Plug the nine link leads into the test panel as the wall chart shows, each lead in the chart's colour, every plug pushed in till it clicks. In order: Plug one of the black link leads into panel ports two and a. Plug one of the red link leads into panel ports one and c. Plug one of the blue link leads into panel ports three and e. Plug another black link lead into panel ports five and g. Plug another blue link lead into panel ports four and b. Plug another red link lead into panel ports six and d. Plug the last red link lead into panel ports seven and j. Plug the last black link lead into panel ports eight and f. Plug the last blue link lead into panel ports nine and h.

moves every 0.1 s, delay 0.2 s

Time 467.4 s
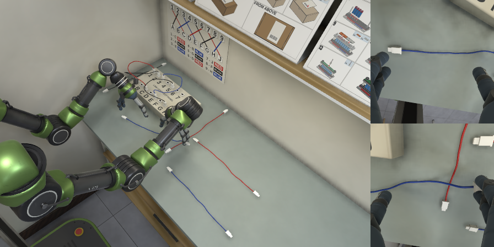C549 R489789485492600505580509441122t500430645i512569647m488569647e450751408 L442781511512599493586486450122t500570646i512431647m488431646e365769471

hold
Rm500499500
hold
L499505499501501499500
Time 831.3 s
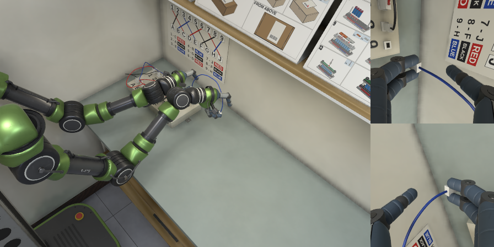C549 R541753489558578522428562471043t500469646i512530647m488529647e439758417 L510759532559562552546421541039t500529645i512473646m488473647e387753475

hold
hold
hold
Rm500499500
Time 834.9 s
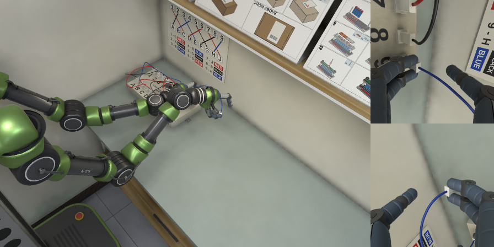C549 R542754488558578522427562471043t500469646i512529646m488529646e440758417 L512779535561560552544420540040t500529645i512472647m488472647e387752477

hold
L498499499
hold
hold
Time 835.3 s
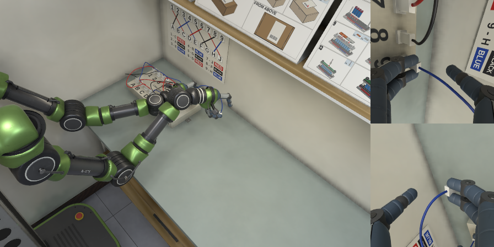C549 R542754488558578522427562471043t500469646i512529647m488530647e440758417 L512779535561560552544420540040t500529645i512472647m488472647e387752477

Lm500500499
Rm500499500
hold
L498499500
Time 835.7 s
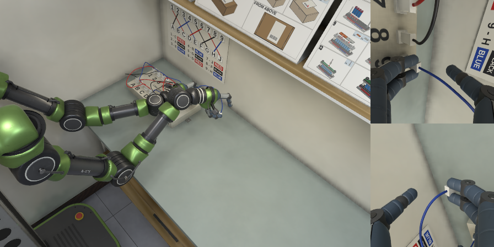C549 R542754488558578522427562471043t500469646i512529647m488530647e440758417 L512779535561560552544420540040t500529645i512472647m488472647e386752476

Ri500500499 L498500500
L498501500
L498502500
Ri500501500 L498503500
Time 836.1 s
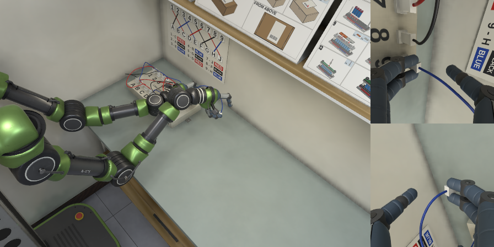C549 R542754488558578522427562471043t500469646i512529647m488529647e440758417 L512779535561560552544420540040t500529645i512472647m488472646e386752476

L498504499i500501501
Rm500500499 L498504499m500500501
hold
L499502500
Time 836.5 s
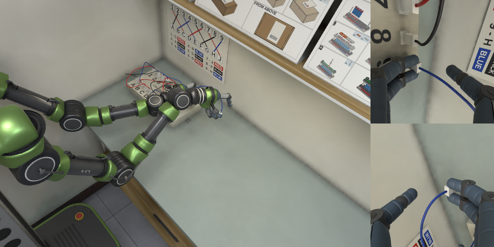C549 R542754488558578522427562471043t500469646i512529646m488529647e440758417 L512780535561560552544420540039t500529645i512473646m488473646e386752476

Li500497500m500497501
hold
Li500495500m500495501
hold
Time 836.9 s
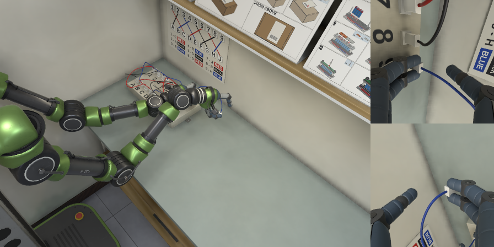C549 R542754488558578522427562471043t500469646i512529646m488530646e440758417 L512780535561560552544420540037t500529645i512475647m488475646e387752476

Rm500499501 Li500494501m500494501
hold
Ri500501501 Li500494501m500494501
Lm500494501
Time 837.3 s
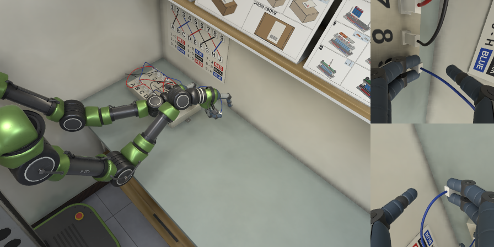C549 R542754488558578522427562471043t500469646i512529646m488530646e440758417 L512780535561560552544420540038t500529645i512474646m488474646e387752477

Li500494501m500494501
Lm500494501
Lm500494501
Lt500483501
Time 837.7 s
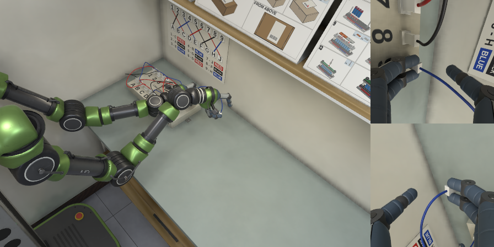C549 R542754488558578522427562471043t500469646i512530647m488530647e440758417 L512780535561560552544420540039t500529645i512473646m488473646e387752477

Lt500478497
Rm500499499 Lt500477496
Lt500479493
Ri500500499
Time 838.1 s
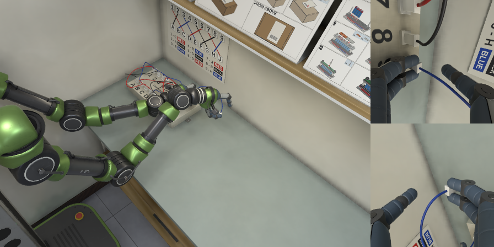C549 R542754488558578522427562471043t500469646i512530647m488530647e440758417 L512780535561560552544420540027t500517646i512473646m488473646e387752477

hold
hold
hold
hold
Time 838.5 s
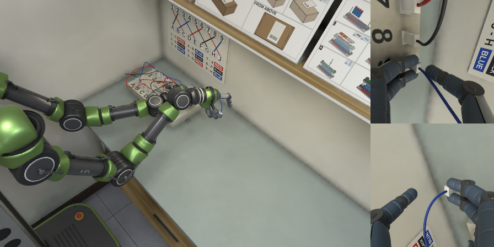C549 R542754488558578522427562471043t500469646i512529646m488529646e440758417 L512780535561560552544420540009t500498640i512472646m488472646e387752477

L498502500
L497506500
Ri500501501 L497509499
L497512499
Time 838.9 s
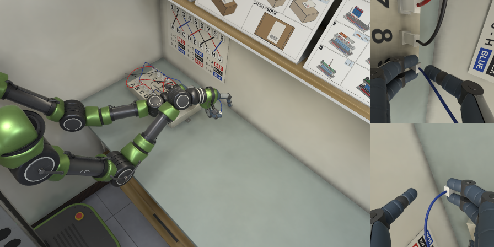C549 R542754488558578522427562471043t500469646i512529646m488529646e440758417 L512780535561560552544420540009t500498639i512472646m488472646e387752477

L497514499
L498514500
Ri500501500 L498515500
Rm500500501 L498514500
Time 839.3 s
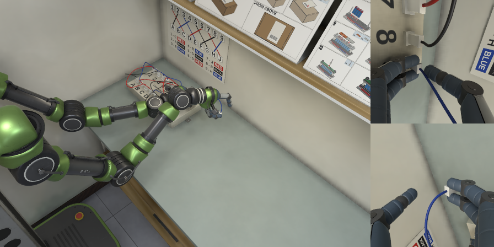C549 R542754488558578522427562471043t500469646i512529647m488529646e440758417 L511782535561560552544420540007t500497639i512474646m488474646e387752476

hold
hold
L498511501
hold
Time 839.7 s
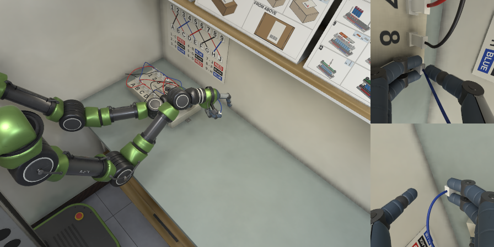C549 R541753488558578522427562471043t500469646i512530647m488530647e440757417 L511783534561559552544420540004t500499640i512478645m488477645e387752477

hold
Rm500499499 L498503501t500533506i500496502m500497502
L498497500t500548505i500486503m500487502
L497495500t500556501i500473502m500474502
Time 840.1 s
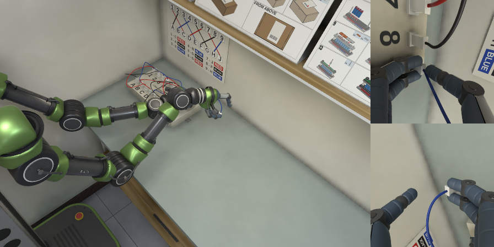C549 R541753488558578522427562471043t500469646i512530647m488530647e440757417 L511783535561559552544420540004t500499640i512478645m488477645e387752477

L497495499t500535499i500460500m500461500
L495498498t500514500i500459498m500460498
L494500496t500501501i500463496m500464496
L493503496t500497501i500471496m500471496
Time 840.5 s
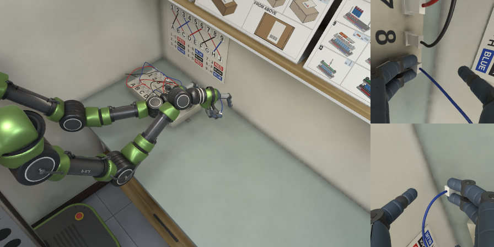C549 R542754488558578522427562471043t500469646i512530647m488530646e440758417 L511781535561560552544420540069t500552644i512466646m488465647e386753476

L493503496i500480497m500481497
L493501496i500482497
L494497496
Ri500500499 L494490496
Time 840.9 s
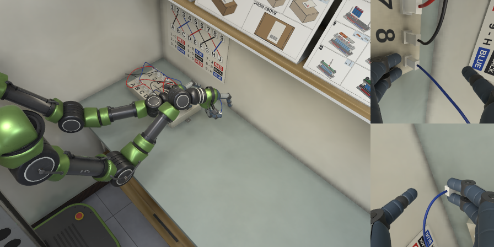C549 R542754488558578522427562471043t500469646i512530647m488530646e440758417 L510779534561559552544420540088t500553645i512448646m488447646e385754476

Ri500500499 L494483497i500487498m500489498
Ri500500499 L495477498i500492499m500494499
Ri500500501 L497473499i500499500m500505501
L498479499i500512502m500512502
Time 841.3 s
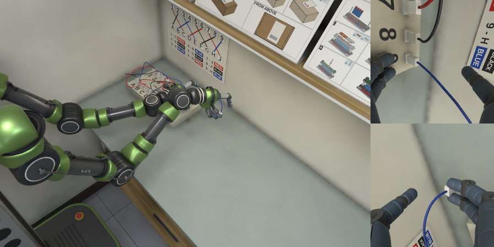C549 R542754488558578522427562471043t500469646i512529646m488529646e440758417 L509777533561560552545420540099t500552645i512436645m488436645e383755475

Li500515502m500513502
L499495500i500513502m500510501
hold
Ri500501500
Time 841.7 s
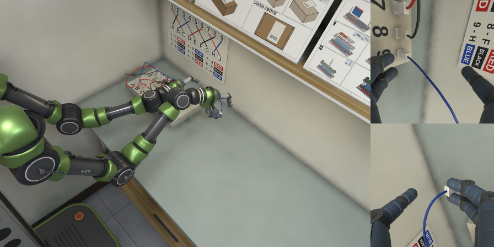C549 R542754488558578522427562471043t500469646i512529647m488529646e440758417 L509770533561560552544420540093t500552645i512442646m488444646e383756475

hold
R496498499501500499500 L494493497500500498500i500501500
R491496497502500498500m500500501 L486484492500500494500
R483493495503500496500 L474472487500501489500
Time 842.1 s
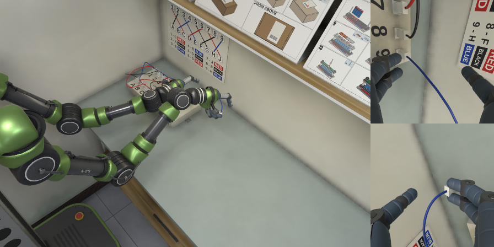C549 R542754488558578522427562471043t500469646i512529647m488529646e440758417 L509770533561560552544420540087t500552645i512448647m488449646e383756475

R473491494504499495500 L461460483500501485500
R465491495505499494500m500499500 L450452482499501482500
R460493497506498493500 L443449484498500481500
R456496499506498493500 L438452488497499482500
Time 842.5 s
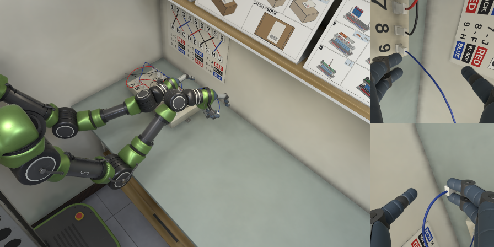C549 R538752487561576524430565473043t500469646i512530647m488530647e436760414 L503763529566554552537416540087t500552645i512449647m488449646e376761473

R454500502506497493500 L434455493496499483500
R450503505505496494500 L431460497494498484500
R448505509505495494500m500499499 L428465501493497485500
R445508513504494495500 L426471505492496486500
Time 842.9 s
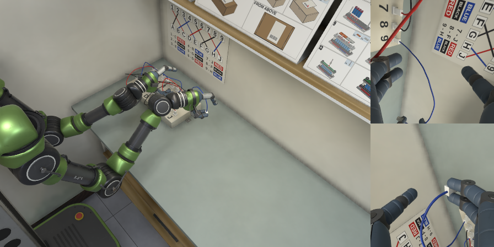C549 R525750486566569531435572476043t500469646i512530647m488529647e426767409 L484747525576541551519412542087t500552645i512449647m488449646e360770469

R444511516503493495500 L424477510492496488500
R443514521502492496500 L423484515491495490500
R442517525502491496500 L423492519490493492500
R442521531501490496500 L426501523488491494500
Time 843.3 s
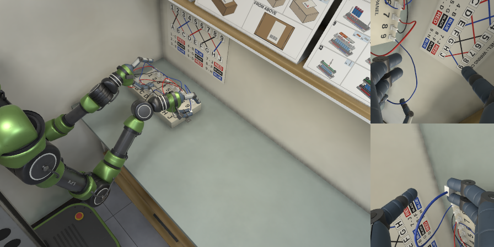C549 R507753490568563538442577475043t500469646i512529647m488529646e416772402 L461736526580532550504414550087t500552645i512449647m488449646e343775466

R443524536500489496500 L429512526487490496500
R447527542499488497500 L437525530486490499500
R453528547498489497500 L446538533485489502500
R463527547497490498500i500500499 L461545532486490504500
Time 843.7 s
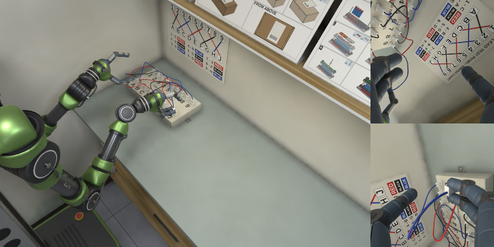C549 R489759500566559546448580471043t500469646i512529647m488529646e408774397 L436736532579533552493421560087t500552645i512449647m488449646e327777461

R475522541497493499500 L476545527488492505500
R486515530497495500500m500501500 L488536518492495505500
R493508516i500501500m500501500 L495521509
hold
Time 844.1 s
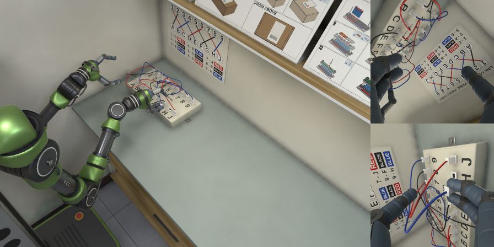C549 R475768515562559551454581463043t500469646i512529646m488529646e406773401 L421749543572543554488431571087t500552645i512449647m488449646e320776456

hold
hold
L500499499
Ri500500501
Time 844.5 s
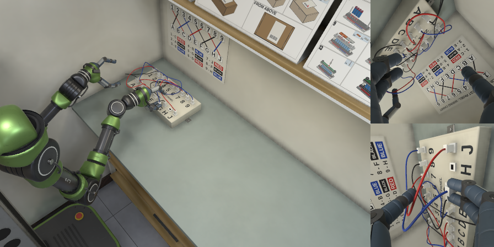C549 R473770519561560552455580460043t500469646i512530646m488530646e407773404 L420755545570547554488433573087t500552645i512449647m488449646e320776456

Rm500499501
Ri500500501 L501499499
R500499499
Rm500499500
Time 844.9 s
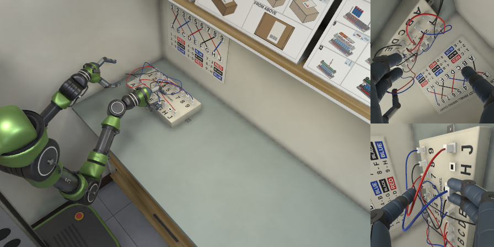C549 R474770519561560552455580460043t500469646i512530647m488530647e407773404 L420755545569547554488433573087t500552645i512449647m488449646e320776456

hold
L500500499
hold
Rm500500499
R501500499
R506502501501500499500i500500499
R511505503
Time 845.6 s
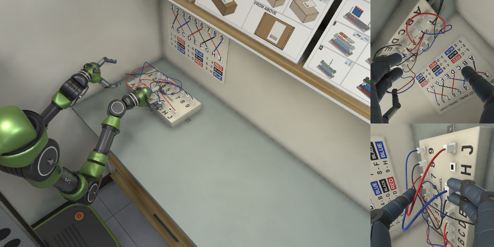C549 R474770519561560552455580460043t500469646i512530647m488529647e407773404 L420755545569547554488433573087t500552645i512449647m488449646e320776456

R515508505
R516508506501499499500
R516509507
R516509506501499499500
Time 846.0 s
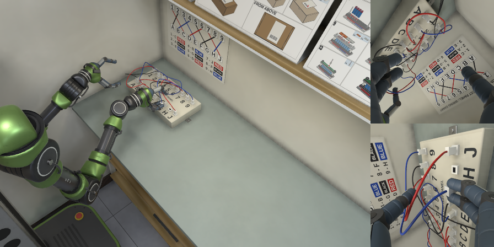C549 R477771520562559552455581461043t500469646i512529646m488529646e408772404 L420755545569547554488433573087t500552645i512449647m488449646e320776456

R517509506
R516509506501500499500i500501501
R512508504501500499500
R506508502
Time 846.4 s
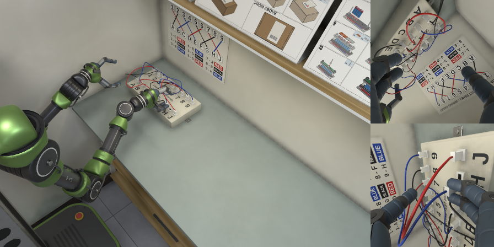C549 R482775523561558553456581461043t500469646i512529646m488529646e410771407 L420755545569547554488433573087t500552645i512449647m488449646e320776456

R501507500
hold
R499502499
hold
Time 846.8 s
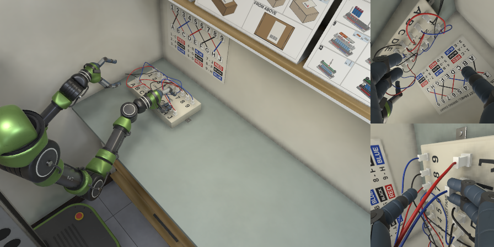C549 R485777524562557554457582462043t500469646i512530647m488530646e411771408 L421755545569547554488433573087t500552645i512449647m488449646e320776456

Rm500499501
Ri500499500
hold
Rm500499500
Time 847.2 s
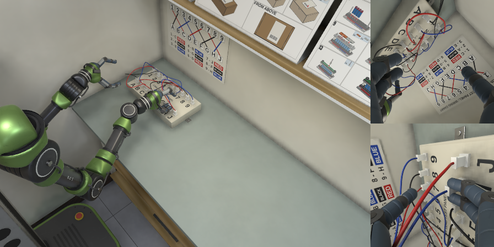C549 R485778524562557554457582462043t500469646i512530647m488530646e411771408 L420755545569547554488433573087t500552645i512449647m488449646e320776456

hold
R499500499
hold
R499501499i500500499m500500499
R499501499i500501499
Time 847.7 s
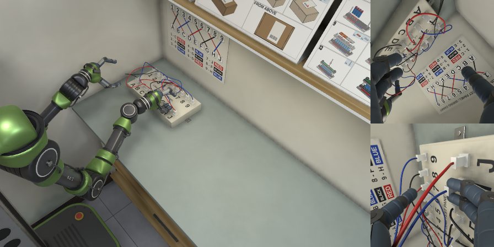C549 R485778524562557554457582462043t500469646i512529647m488529647e411771408 L420755545569547554488433573087t500552645i512449647m488449646e320776456

R499503499
R499503499
R500504498
R500505498
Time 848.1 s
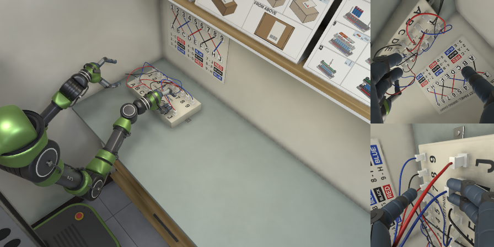C549 R485779524562557554457582462043t500469646i512529646m488529646e411771408 L420755545569547554488433573087t500552645i512449647m488449646e320776456

Ri500501501
R500503499m500502501
Ri500503501
Ri500504501m500504501
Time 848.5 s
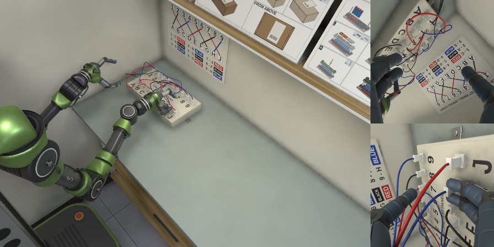C549 R485780524562557554457582462041t500469646i512528646m488527646e411771407 L420755545569547554488433573087t500552645i512449647m488449646e320776456

Rm500504501
hold
Rt500519500m500505501 L500499499
Rt500525495
Rt500525494
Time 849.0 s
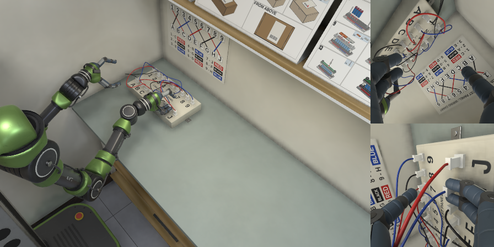C549 R484780524562557554457582462041t500469646i512527646m488527646e411771407 L420755545569547554488433573087t500552645i512449647m488449646e320776456

Rt500524491
Rm500504501
hold
hold
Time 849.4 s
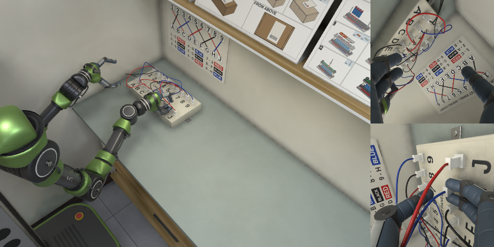C549 R484780524562557554457582462014t500496640i512527646m488527646e411771407 L420755545569547554488433573087t500552645i512449647m488449646e320776457

hold
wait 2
R500505499
R501509499
R501512499
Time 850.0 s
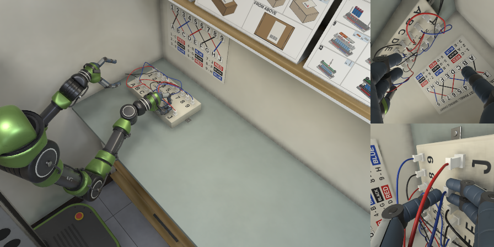C549 R484780524562557554457582462006t500505637i512528646m488528646e411771407 L420755545569547554488433573087t500552645i512449647m488449646e320776457

R501514499
R501515499
R501515499
R501513499
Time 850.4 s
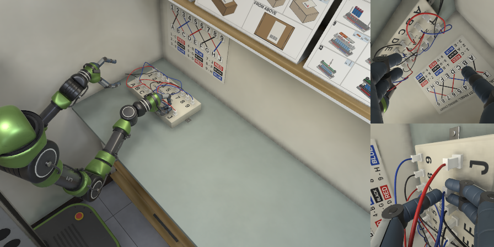C549 R484782524562557554457582462004t500505637i512527646m488527646e410771407 L420754545569547554488433573087t500552645i512449647m488449646e320776457

hold
hold
hold
hold
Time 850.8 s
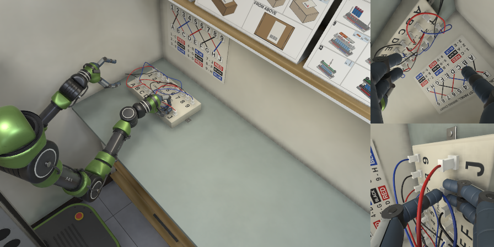C549 R484783523562557554457582462001t500505637i512523645m488523645e410771407 L420754545570547554488433573087t500552645i512449647m488449646e320776457

R502503500t500462509i500503502m500503502
R501497499t500449507i500513502m500513502
R501495499t500437503i500526502m500526502
R500495498t500463499i500539500m500539500
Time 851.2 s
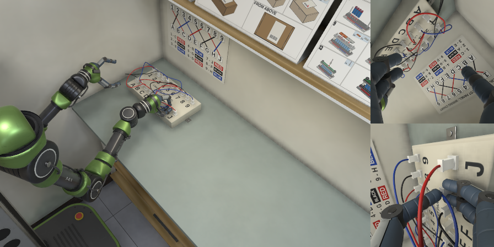C549 R484783523562557554457582462005t500500639i512522645m488522645e410771407 L420754545569547554488433573087t500552645i512449647m488449646e320776457

R498498497t500486500i500540498m500540498
R496500495t500501501i500536496m500536496
R496502495i500531495m500532495
R496502495t500503501i500520497m500523496
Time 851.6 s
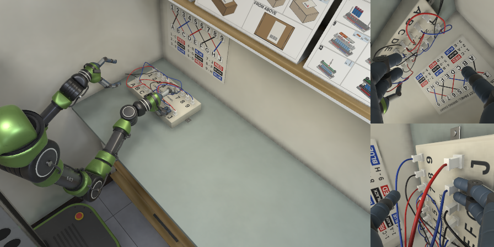C549 R484780524562557554457582462081t500443644i512542646m488541646e410771407 L420755545569547554488433573087t500552645i512449647m488449646e320776457

R496500495
R496497495
R496490495i500514498m500517497
R497483496i500511499m500513498
